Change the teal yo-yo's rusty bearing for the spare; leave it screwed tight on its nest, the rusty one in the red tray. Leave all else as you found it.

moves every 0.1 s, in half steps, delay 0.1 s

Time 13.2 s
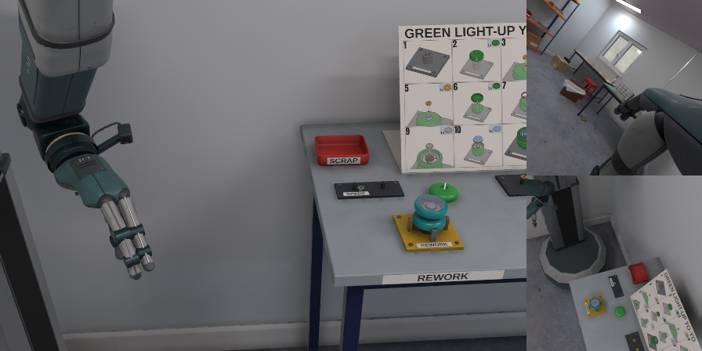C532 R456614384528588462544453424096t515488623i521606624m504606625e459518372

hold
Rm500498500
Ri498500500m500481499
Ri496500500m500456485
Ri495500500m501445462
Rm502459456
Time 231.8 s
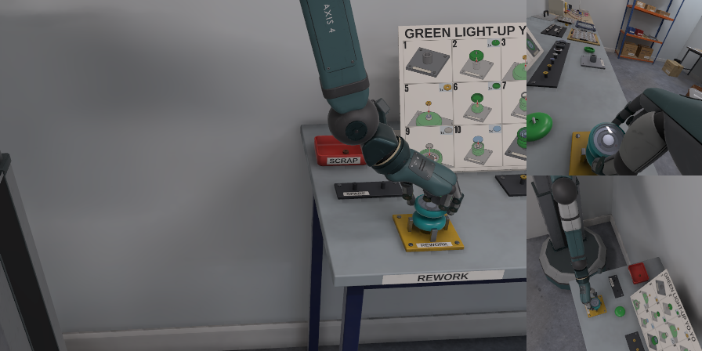C532 R568642448534583544580499439033t514513624i515578625m506544564e496520440

R491508495541528461500
R496502498516510484500
R500500500
hold
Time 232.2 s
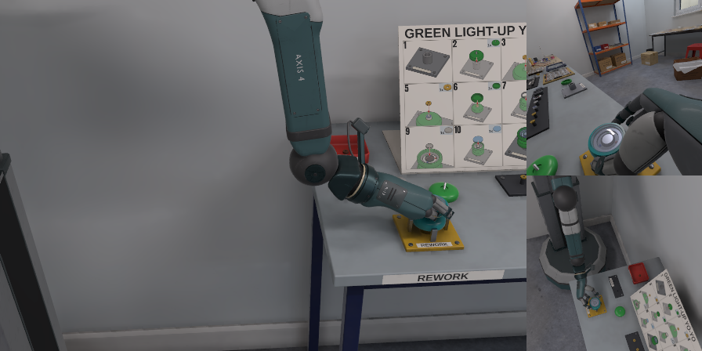C532 R567643448560560554567501426033t514513624i515579625m506545563e494529440

Rt502510499i501489499
Rt500503500i500496500
R500500500498498502500t500499500i500501500
R500500500496498503500t500497500i500503500
R502498500493496507500t500495500i500505500
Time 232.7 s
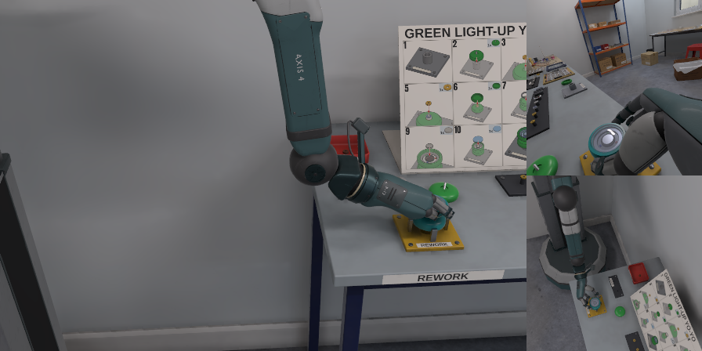C532 R567643448559561554567500426036t514512624i515580626m506545563e494529440

R506496503475484523500t500493500i500507500m500499505
R510492503457468539500t501496500i500505500m500498507
R511490505448456542500m500498508
R509492507447448538500m500500506
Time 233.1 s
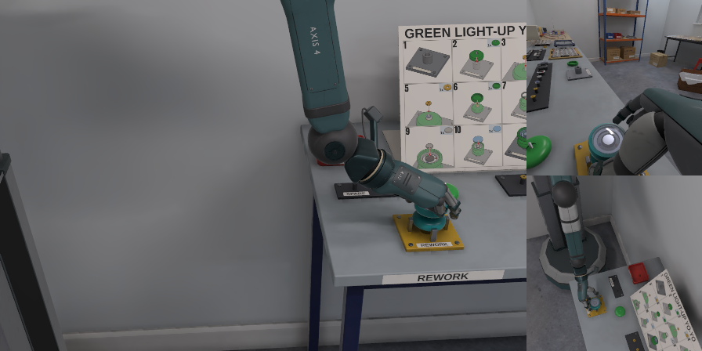C532 R568643448531585542582499442044t515506624i515587626m506543570e497517441

R507494507446442530500m500501504
R507494507449438522500
R505496509450434514500
R503498510449432506500m500500501
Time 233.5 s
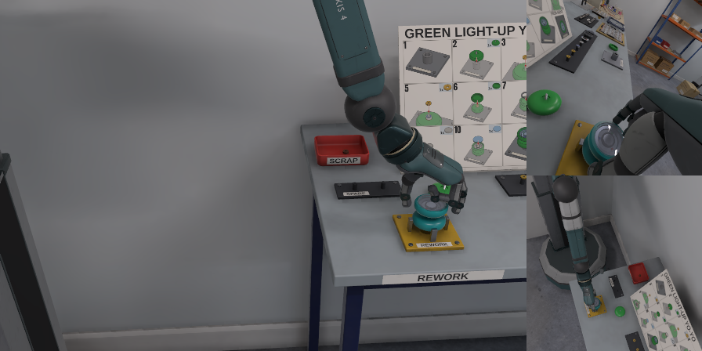C532 R568642449502599512599500485044t515506624i515587626m506544573e498512443

R499500510450430500500
R497500510450432494500
R495502509449432486500
R493504507450434478500
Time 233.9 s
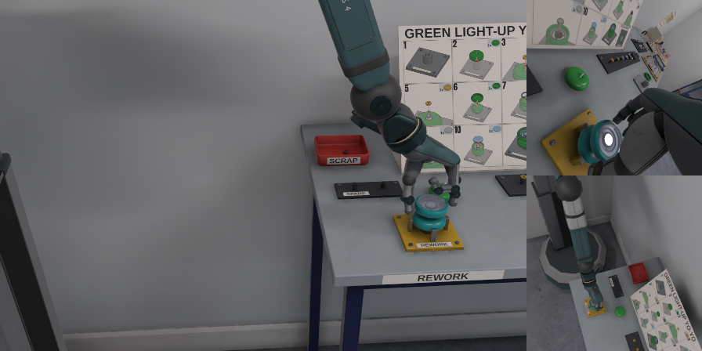C532 R568642449507598480595500531044t515506624i515587626m506543574e498512445

R491506507449440470500
R489506505450446464500
R490508503449452455500
R490510503452460452500
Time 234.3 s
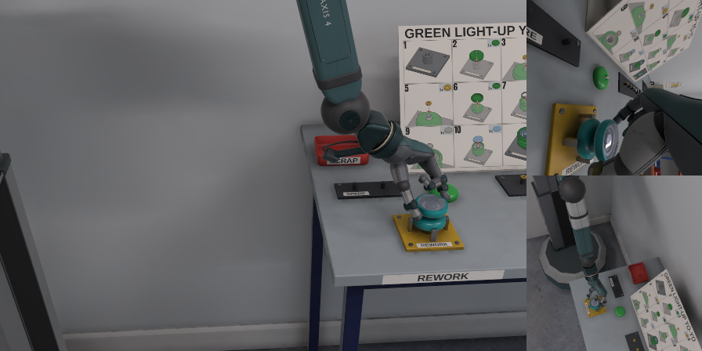C532 R568642450544578456572499569044t515506624i515587626m506543574e497515448

R494506501470478468500
hold
hold
R500500500500500500500
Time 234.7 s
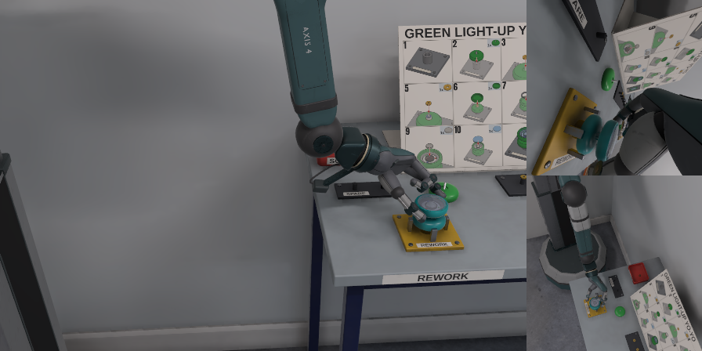C532 R568643450563559451561500579044t515506624i515587626m506544574e495523449

hold
Rt500506500i500496500
R500500500502502502500
R500500500503502504500i500496500
R500498500503502504500t500504500i500496500
R500498500503502504500i500495500
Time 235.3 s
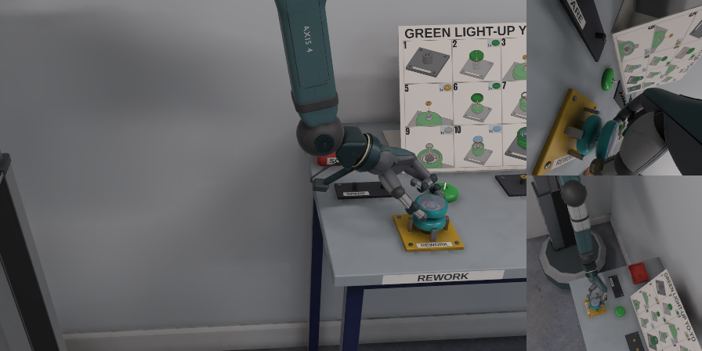C532 R567643450562561451562500578037t515511624i515583626m506544574e495522449

R500500500503502504500t500499500i500495500
R500500500504502502500t500501500i500498500
R500498500504502502500t501507500i501494500m500500499
R504496497518514518500t501513499i501490499m500500497
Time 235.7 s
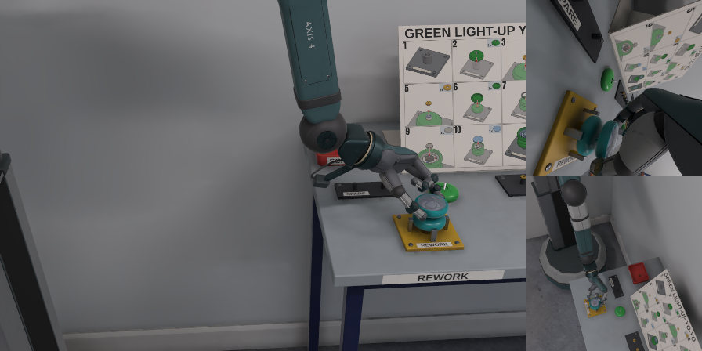C532 R567643450559564452563500577036t515511624i515580626m506544574e496521449

R511492495543538542500t501514499i501488499
R513492494562558552500t501515498i501486498m500500497
R513492492567574547500m500500497
R509494491569582533500m500500497
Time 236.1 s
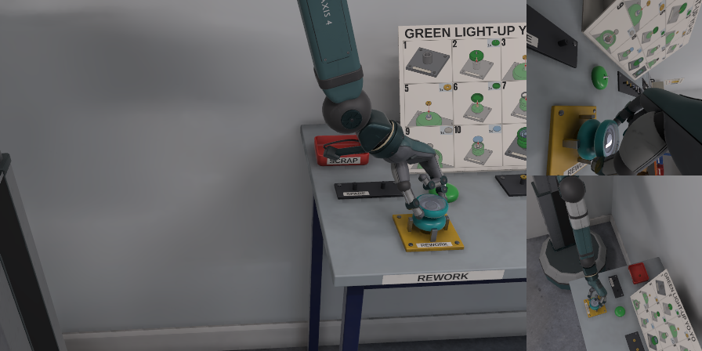C532 R568643449523591466585498552033t515514624i515579626m506544571e498512446

R507496489566588520500m500500497
R503498488567590508500
R498500488567590496500m500500497
R493504489566586484500
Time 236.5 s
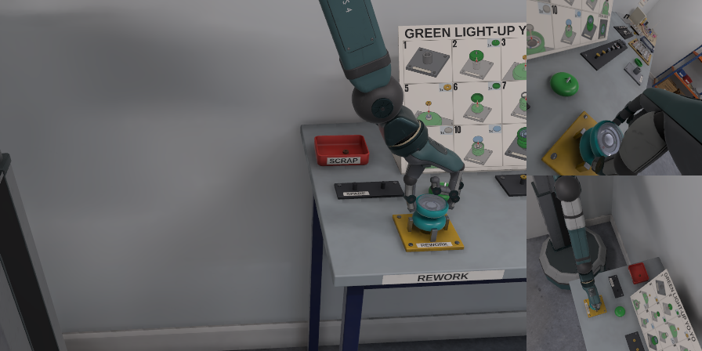C532 R568642449501600504600499497033t514514624i515579625m506544567e498512443

R491506491568580472500t503514498m500500497
R489508491570572458500
R489512493571560444500
R489510495556540453500t503514499m500501499
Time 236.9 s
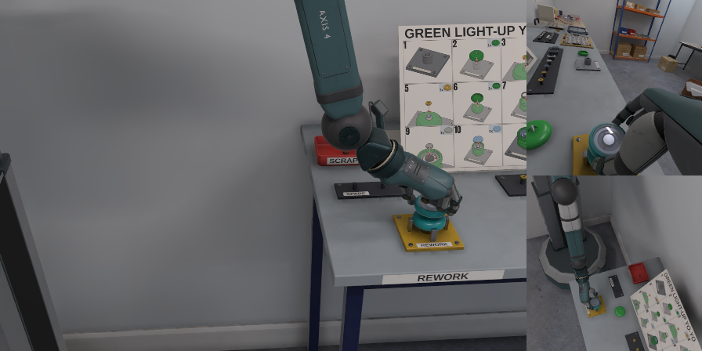C532 R568643448535583544580499440033t514514624i515579625m506544564e497518441

R494504497527518475500
hold
hold
Rt502510499i501489499
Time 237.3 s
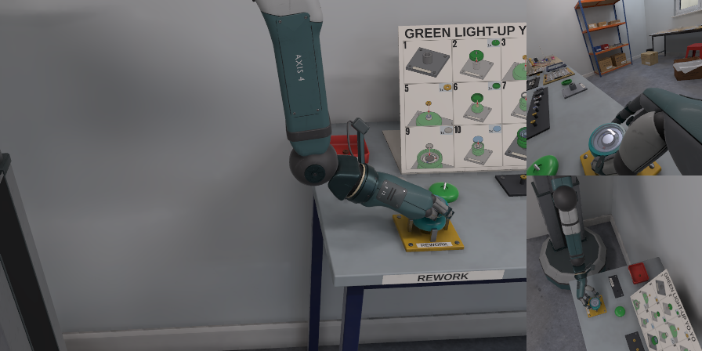C532 R567643448559560554567500426033t514514624i515579625m506545563e494529440

R500500500498500502500t500503500i500496500
R500500500498498504500t500499500i500501500
R502498500493496507500t500497500i500503500
R506496503475484523500t500495500i500505500
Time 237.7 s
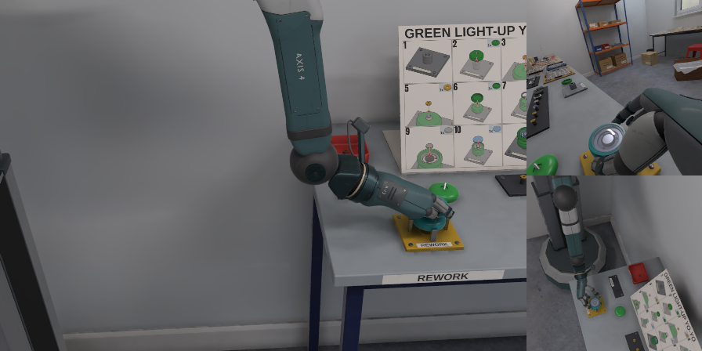C532 R567643448558562553568500427035t514513624i515581626m506545563e494527440

R510494503457470539500t500493500i500507500m500499505
R509492505448458542500t501495500i500504500m500500506
R509492505447448538500t501498500m500500506
R507492507446442530500m500500506
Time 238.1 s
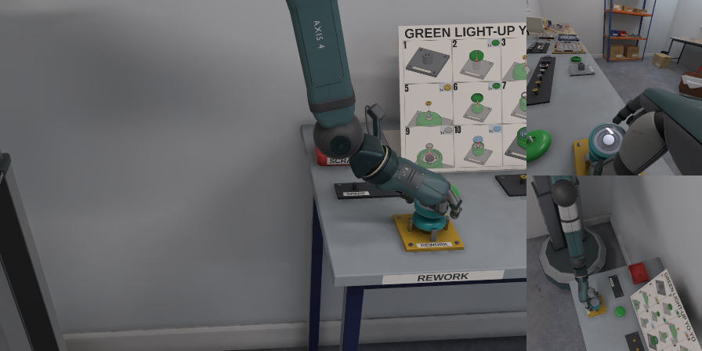C532 R568643449526588540584499446044t515506624i515587626m506544568e498515441

R507494507447436522500m500499505
R505498509448434514500
R503498510451432506500
R501500510450430500500
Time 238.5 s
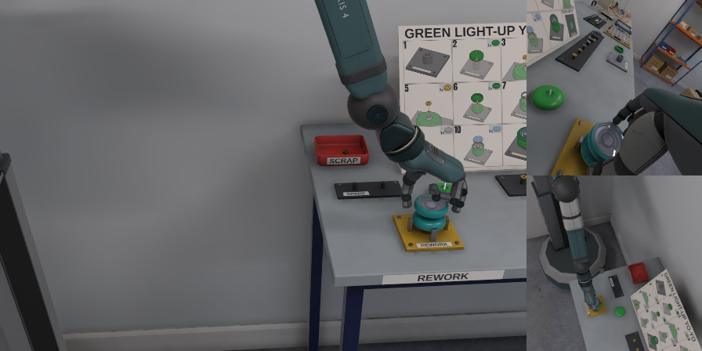C532 R568642449502599512599499486044t515506624i515587626m506543574e498512443

R497500510450432494500
R495502509449432486500
R493504509450434478500
R489506507449440470500
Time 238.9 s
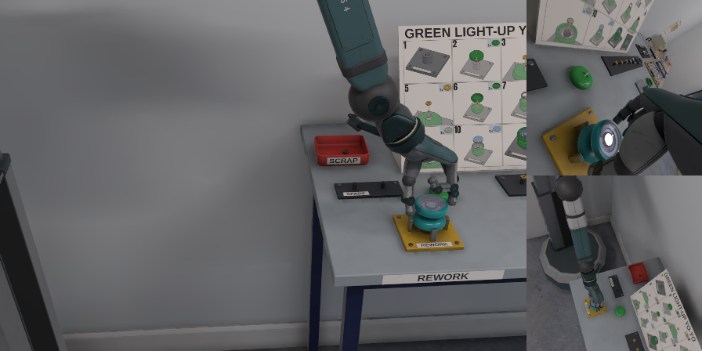C532 R568642449510596476593499538044t515506624i515587626m506543574e498512446

R489506505450446464500
R490508503449452455500
R490510503454460452500
R494506501470478468500
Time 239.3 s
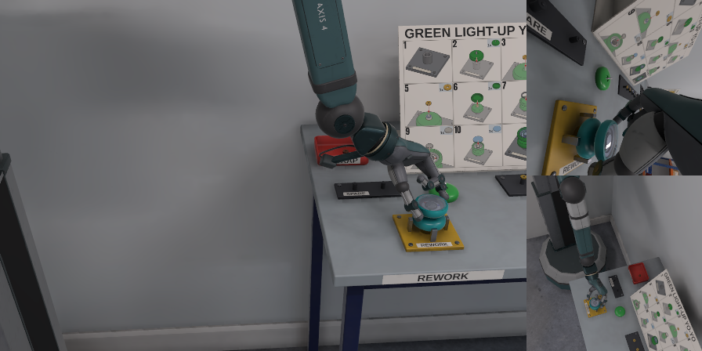C532 R567643450554569453566499575044t515506624i515587626m506543574e496521449

hold
hold
hold
hold
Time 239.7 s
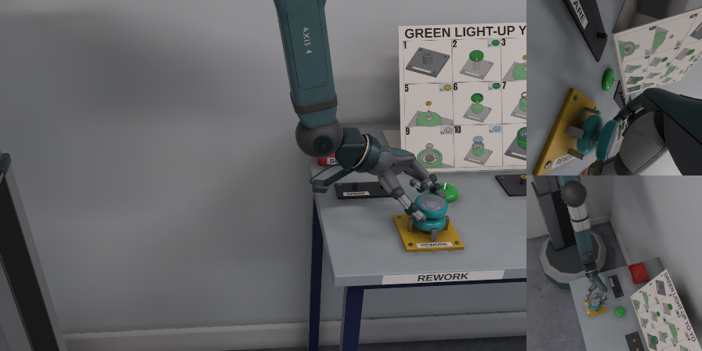C532 R567643450563560451561500579044t515506624i515587626m506543574e495523449

R500498500502500500500t500504500i500496500
R500498500504502502500
R500498500503502504500t500504500i500496500
R500500500503502504500t500504500i500496500
R500500500503502504500t500504500i500495500
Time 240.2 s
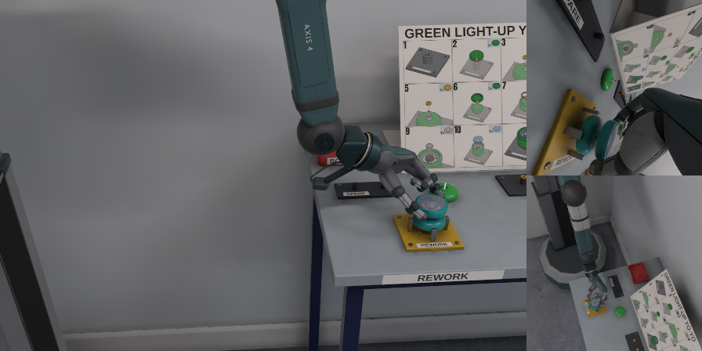C532 R567643450561562451563500578037t515511624i515582626m506543574e496522449

R500498500503502504500i500495500
Rt500501500i500498500
R502498498507506507500t500506499i501493499m500500499
R507496495531526530500t500511499i501489499m500500497
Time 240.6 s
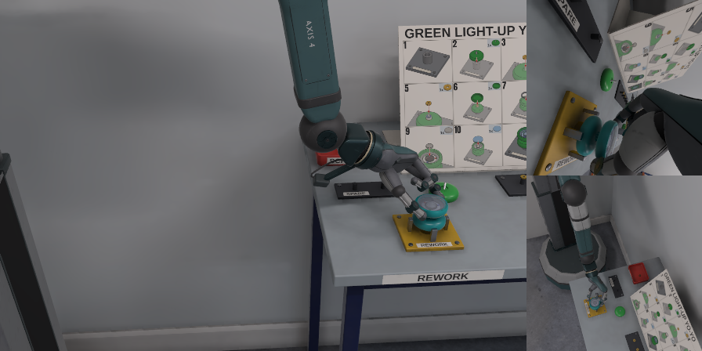C532 R567643450557566452565500576035t515512624i515580625m506543574e496520449

R513492496554548549500t501513499i501487499
R513490494566566551500t502514499i502485498m500500497
R511492491568578541500i501486498m500500497
R507496489567584526500m500500497
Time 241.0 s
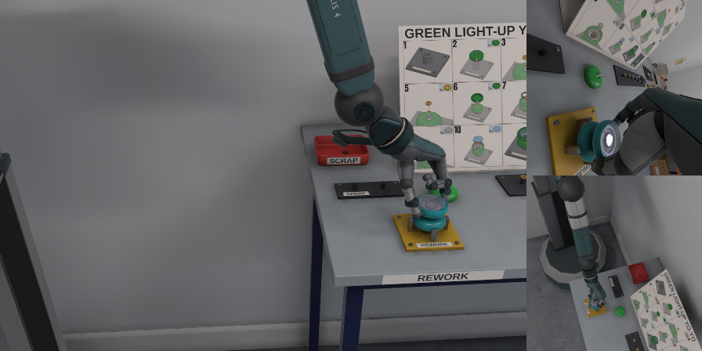C532 R568642449512596475592499539033t514513624i516579625m506543570e498512446

R503498488567590514500m500500497
R499500488566590502500
R496502487568588490500m500500497
R491504489567584476500
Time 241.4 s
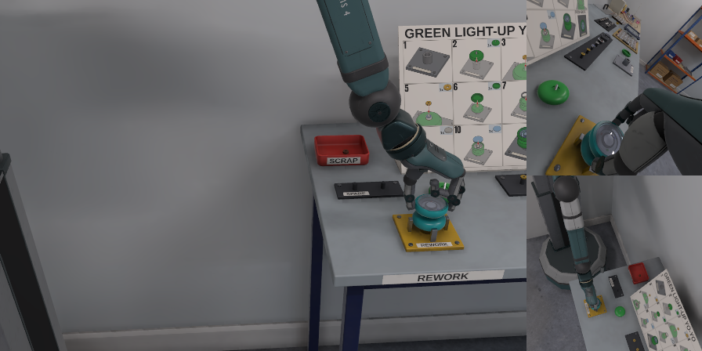C532 R568642449504599516598499480033t514513624i515579625m506543567e498512443

R489506491571576466500m500500497
R489510495572566452500
R489512495567552444500
R491508495541528461500t503514498m500501499
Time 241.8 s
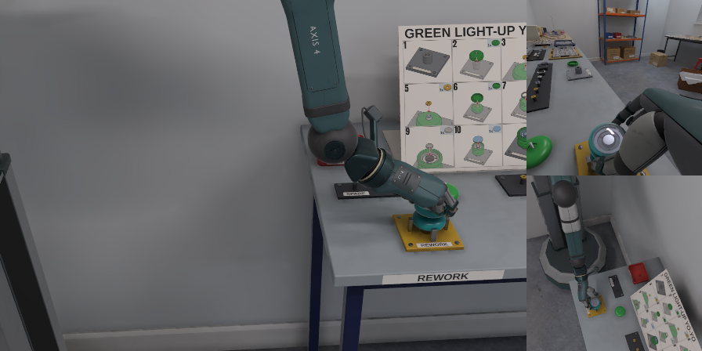C532 R568643448553567552570500429033t514513624i515579625m506543564e495525440

R496502498516510484500
hold
hold
R500500500498498502500t502510499i501489499
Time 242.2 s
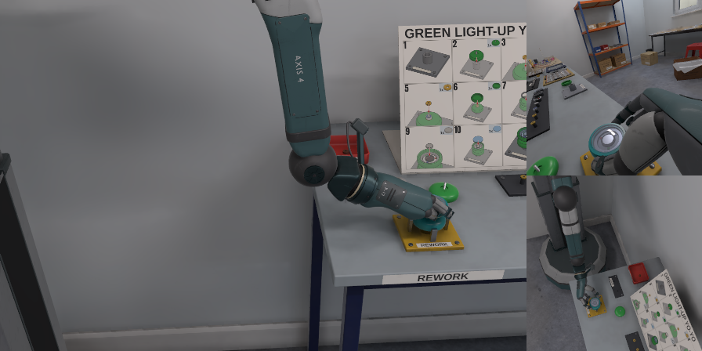C532 R567643448560559554567500426033t515514624i515579625m506544563e494529440

Rt500503500i500496500
R500498500498498504500t500499500i500501500
R502498500493496507500t500497500i500503500
R506496503475484523500t500495500i500505500
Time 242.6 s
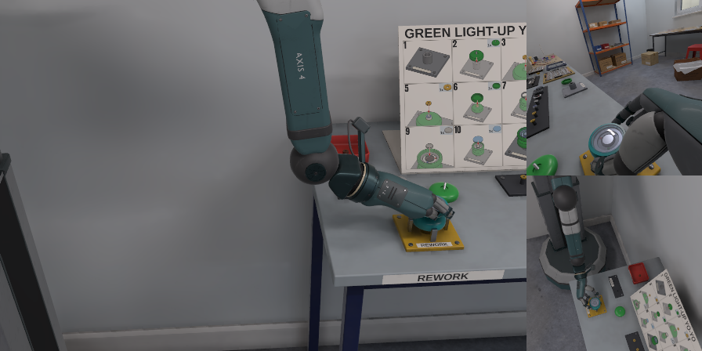C532 R568643448557563553568500427036t514512624i515581625m506544563e494527440

R510492503457468539500t500493500i500507500m500499505
R509490505448456542500t500496500i500505500m500500506
R509492507447448536500t501498500m500500506
R507494507446442530500t501500500m500500506
